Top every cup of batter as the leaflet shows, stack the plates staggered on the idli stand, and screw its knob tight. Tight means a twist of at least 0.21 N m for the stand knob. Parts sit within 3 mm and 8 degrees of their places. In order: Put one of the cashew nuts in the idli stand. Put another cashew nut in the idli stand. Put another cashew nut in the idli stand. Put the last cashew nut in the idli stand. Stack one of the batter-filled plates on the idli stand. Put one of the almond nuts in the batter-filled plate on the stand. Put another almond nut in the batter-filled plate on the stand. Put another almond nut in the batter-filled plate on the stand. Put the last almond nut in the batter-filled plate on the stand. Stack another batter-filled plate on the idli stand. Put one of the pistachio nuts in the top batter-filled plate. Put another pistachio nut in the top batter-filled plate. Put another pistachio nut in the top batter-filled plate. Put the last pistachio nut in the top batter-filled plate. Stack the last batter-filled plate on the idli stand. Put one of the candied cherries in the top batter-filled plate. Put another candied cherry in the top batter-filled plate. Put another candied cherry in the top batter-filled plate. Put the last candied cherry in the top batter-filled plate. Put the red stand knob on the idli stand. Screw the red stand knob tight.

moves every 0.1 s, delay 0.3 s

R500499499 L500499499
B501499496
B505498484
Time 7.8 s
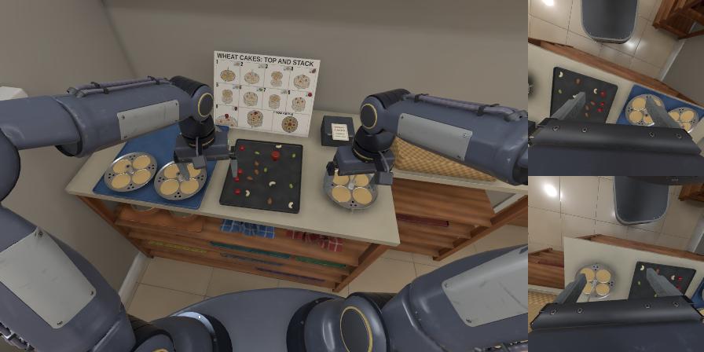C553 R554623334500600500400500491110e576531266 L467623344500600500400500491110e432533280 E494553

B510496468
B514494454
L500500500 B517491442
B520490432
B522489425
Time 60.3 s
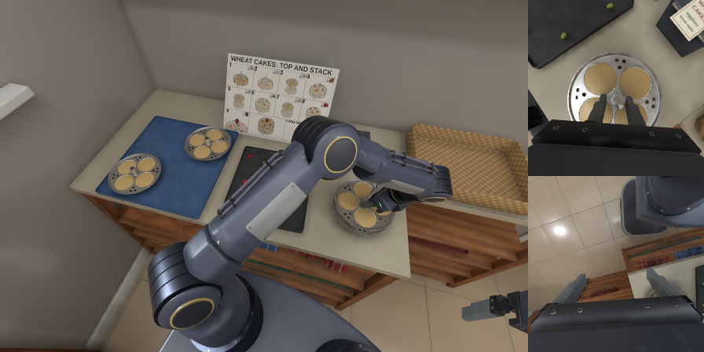C554 R601617254500600500411500546110e562533191 L581663344476591533581500558037e526572319 E527554

L502485495
L506471490499497499500
L507461486498492498500
L505450485495483494500
L499447488491473491500e483482505
L485452497490466487500e469477515
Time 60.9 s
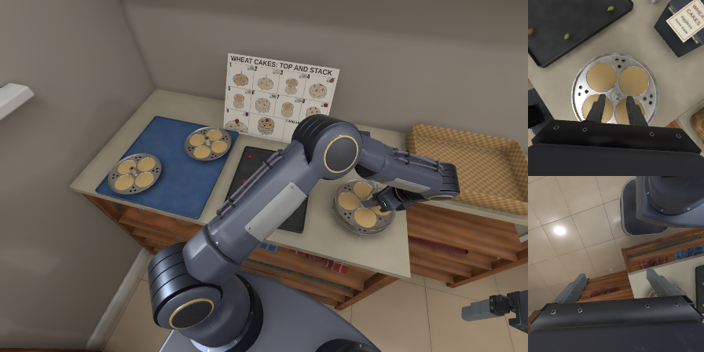C554 R601617254500600500411500546110e562533191 L582657342476592532581500559037e525570317 E527554

L471462506491463486500
L455474515493464485500
L445483523494466485500
L439493528496471486500
L439501530498476489500
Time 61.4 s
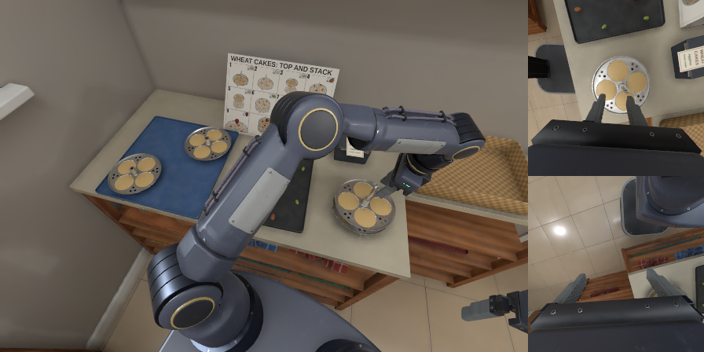C554 R601617254500600500411500546110e562533191 L578634339483598510545499589037e513558320 E527554

L439507531499479491500
L441510530500482492500
L441514531501485493500
L443517530501488494500
L444521530501489495500
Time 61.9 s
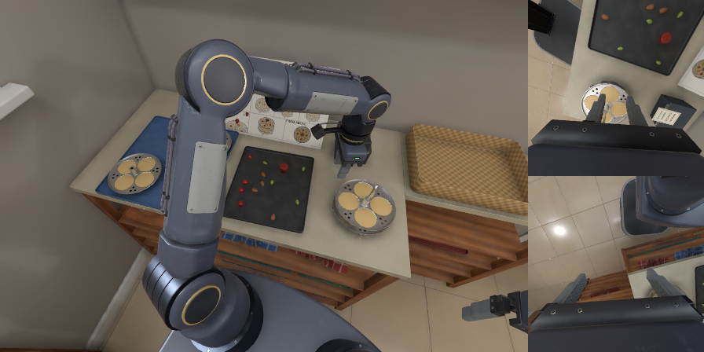C554 R601617254500600500411500546110e562533191 L550631353503600500498500600037e480545325 E527554

L444525530501490496500
L448528529501492497500
L450532528501493497500
L457536525501495498500
L464538521501497499500
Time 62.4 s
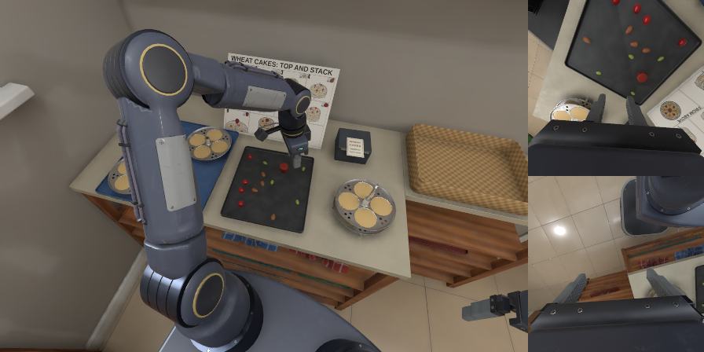C554 R601617254500600500411500546110e563533191 L521641369514599504475500597037e461543325 E527554

L474537516
L484530510
L492523505
L497515502
L499511500
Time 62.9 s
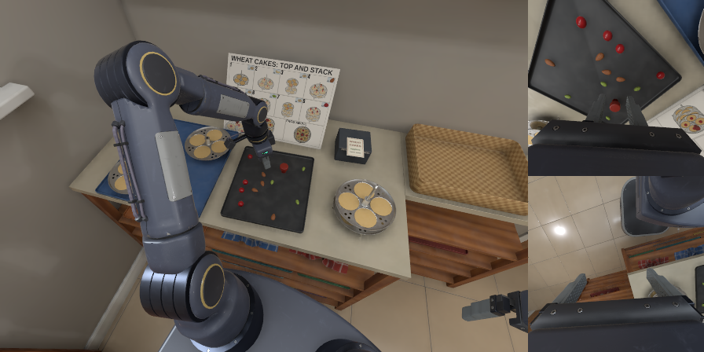C554 R601617254500600500411500546110e563533191 L501660381516598506467500595037e453550332 E527554

L500508500
hold
hold
L500499499
hold
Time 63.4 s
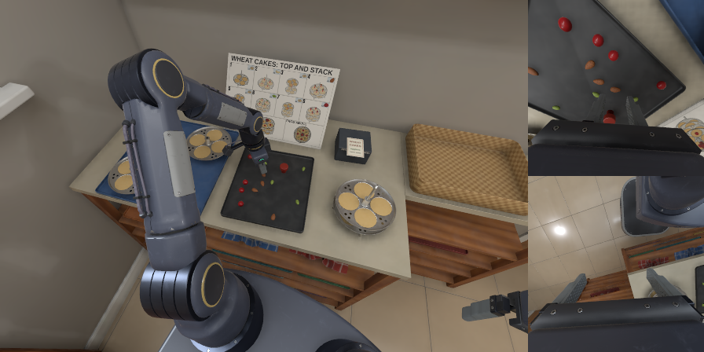C554 R601617254500600500411500546110e563533191 L499668383516598506467500595037e454555337 E527554

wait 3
L501499499
hold
hold
L499500499
hold
L500503499
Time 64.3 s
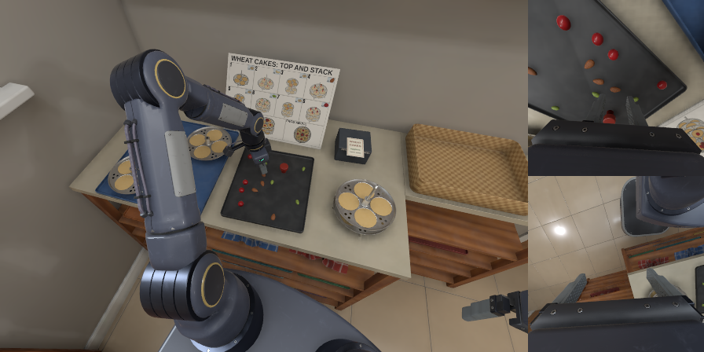C554 R601617254500600500411500546110e563533191 L500669383516598506467500595037e454555337 E527554

L502508499500499500500
L503515500
L504520500500498500500
L503520500
L502516499500499500500
L501509499
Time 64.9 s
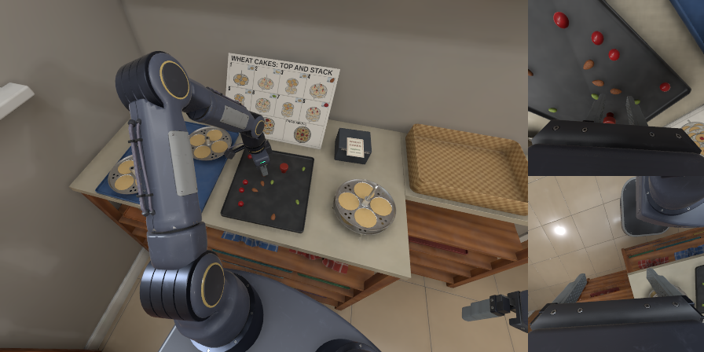C554 R601617254500600500411500546110e563533191 L500672383516598506467500594037e456557339 E527554

L500503500
hold
hold
L500499499500499500483
hold
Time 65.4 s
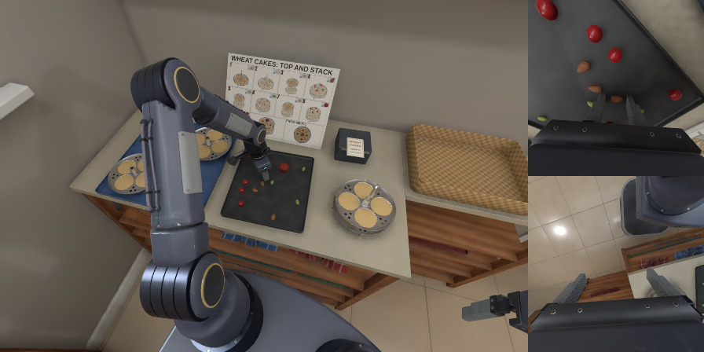C554 R601617254500600500411500546110e563533191 L501679383516599506465500594037e458561342 E527554

hold
hold
hold
hold
L499499499500501500495
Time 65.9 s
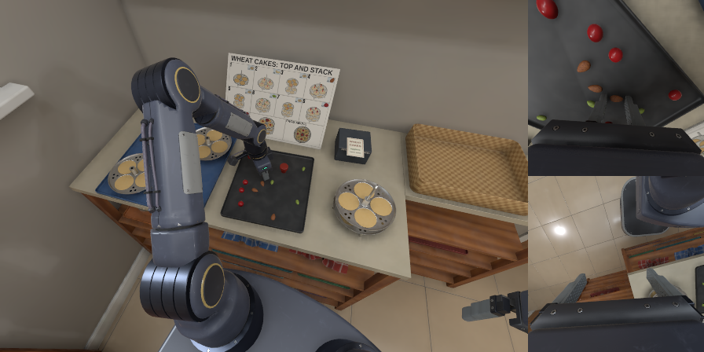C554 R601617254500600500411500546110e563533191 L501679383516599506464500593025e458561342 E527554

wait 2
L500500500
hold
L501497499500498500500
L503491497501496500500
L510485492501490500500
L521480485500482500500e518481487
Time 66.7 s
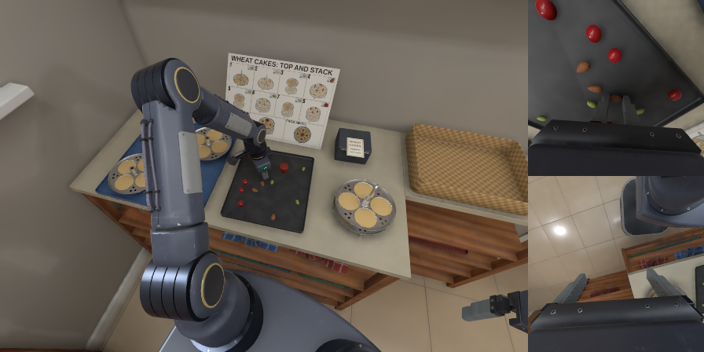C554 R601617254500600500411500546110e563533191 L501679383516599506465500594023e458561342 E527554

L534479478500476500500e531477483
L546478470500473500500e545475477
L552479465500473500500e553477472
L554481464499475500500
L554482464500477500500
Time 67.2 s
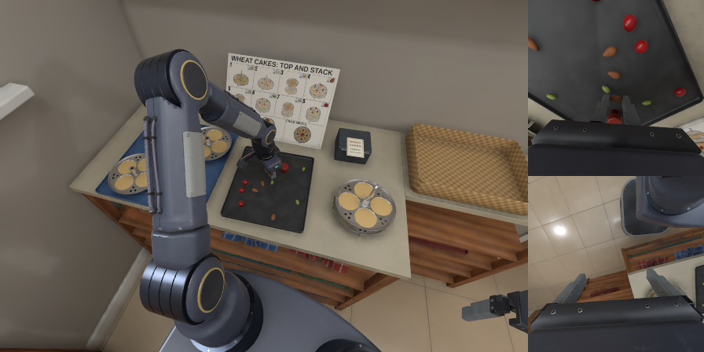C554 R601617254500600500411500546110e563533191 L509672378514598510444500583023e466554337 E527554

L556484463500479500500
L556486464500481499500
L557487463500482499500
L555489463500484500500
L557491462500485500500
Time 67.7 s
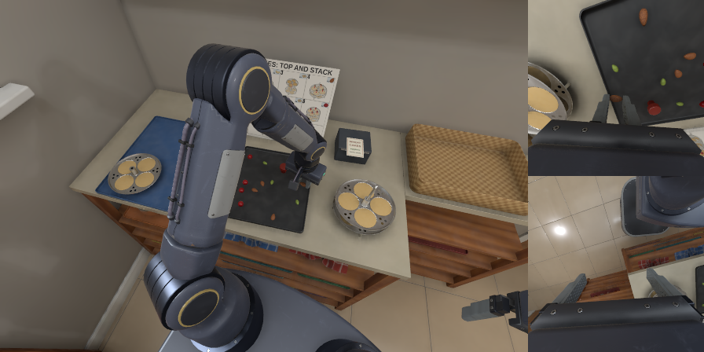C554 R601617254500600500411500546110e562533191 L536663360509598515415499552023e491545321 E527554

L552495465500487499500
L546498470500490499500
L537502475500494499500
L527505482500497500500
L517507488
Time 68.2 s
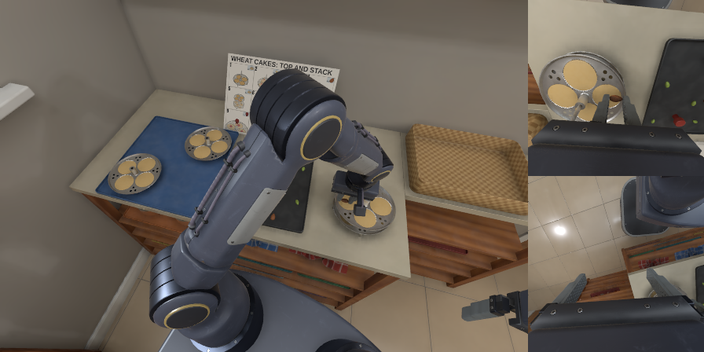C554 R601617254500600500411500546110e562533191 L565658342504598517404499526023e512547305 E527554

L509507493
L503506497500500499500
L500505499
L499503500
hold
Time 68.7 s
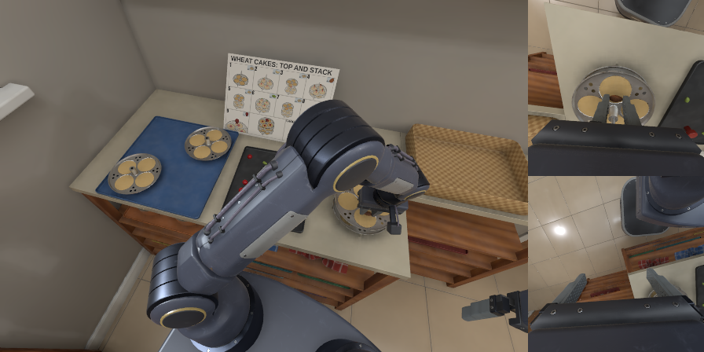C554 R601617254500600500411500546110e562533191 L578661333503598517402499520023e521552299 E527554

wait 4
L498499499
hold
L498499500
L498499500
hold
hold
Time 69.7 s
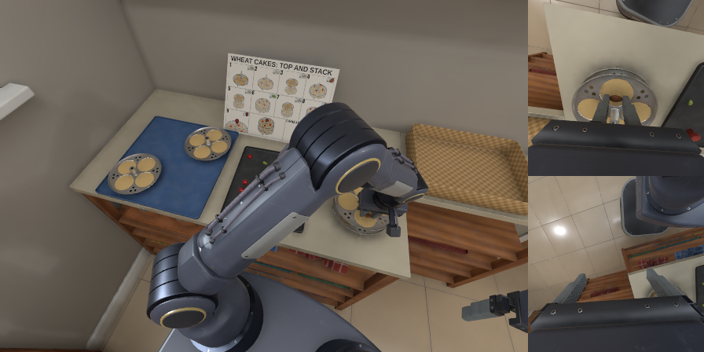C554 R601617254500600500411500546110e562533191 L579663333504598517402500520023e522553299 E527554

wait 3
L499502500500498500500
L499505500500497500500
L499507500500497500500
L499506500500498500510
hold
L499501499
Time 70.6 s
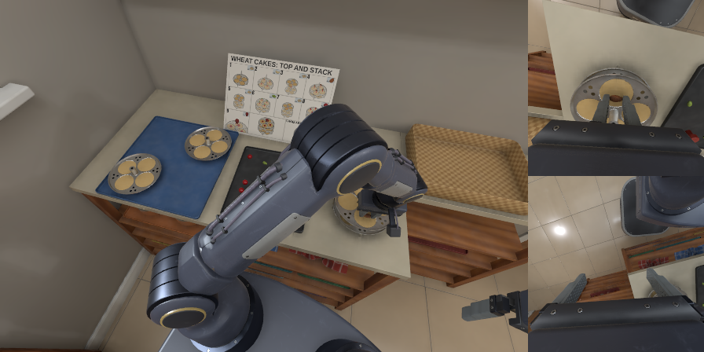C554 R601617254500600500411500546110e562533191 L578664333503598517402500518023e523554299 E527554

hold
L499499499
hold
hold
hold
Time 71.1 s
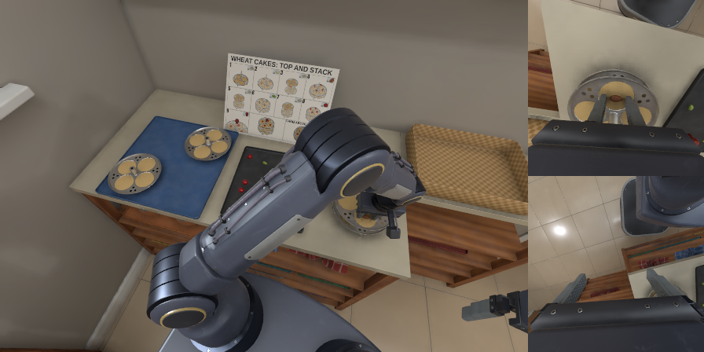C554 R601617254500600500411500546110e562533191 L579665333502598517401500516033e524555299 E527554

L496493499
L490487499499500500493
L474482501494500500500
L457483503489501501500
L442488507484502503500
L434494509481503504500
L430500511479503504500
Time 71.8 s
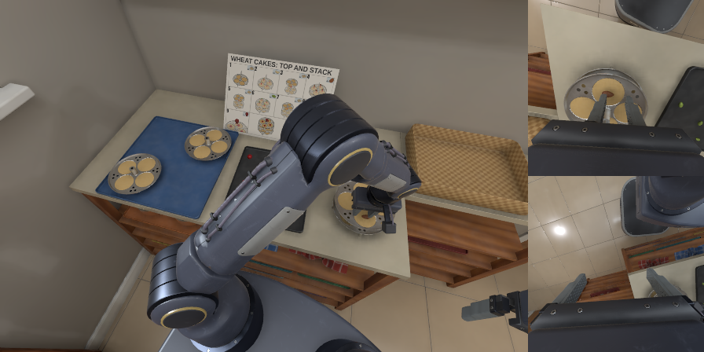C554 R601617254500600500411500546110e562533191 L572660333502599512401500516031e519551301 E527554

L430504511479503504500
L428509511479502505500
L431511510480502505500
L439513508483502504500
L449513506486502503500
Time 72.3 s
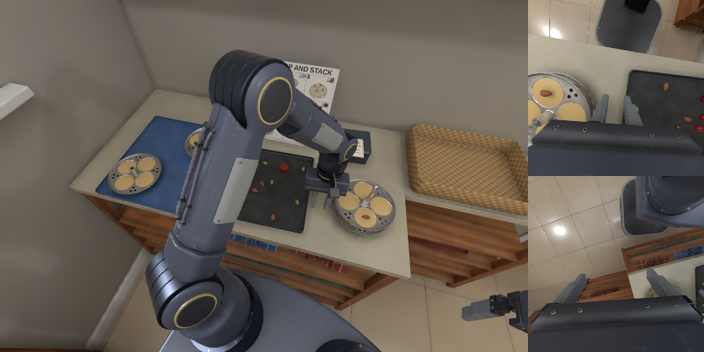C554 R601617254500600500411500546110e562533191 L539659338496598479402500521026e496546320 E527554

L461513504490501502500
L473511503495501502500
L483509501498501501500
L489507499
L495505499
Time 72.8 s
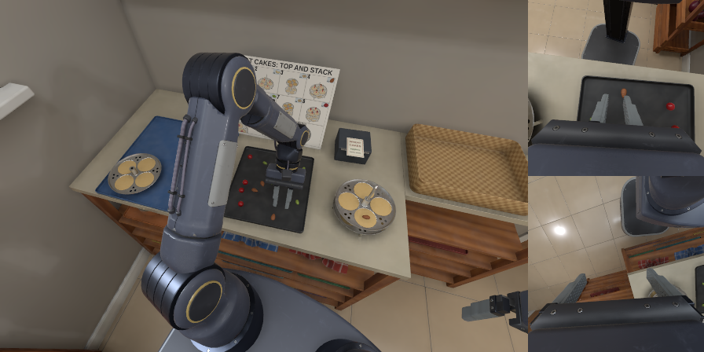C554 R601617254500600500411500546110e563533191 L513666342490589456403501524026e484553333 E527554

L498503499
L499502500
hold
hold
hold
